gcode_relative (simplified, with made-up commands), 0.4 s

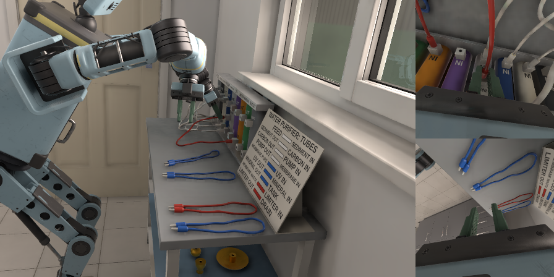R 455 -147 180, -12 -50 -86, 97 -25 1, 28. L 649 122 113, 52 -1 -85, 3 100 1, 13. Base. Camera 274 -1238 524, 22 91 -35, 97 -21 8

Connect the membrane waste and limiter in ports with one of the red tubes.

T2 G91 G1 X13.3 Y0.1 Z0.6 A0.0 B0.0 C0.0 S0.1
M100 (base) -0.4 0.0 0.0
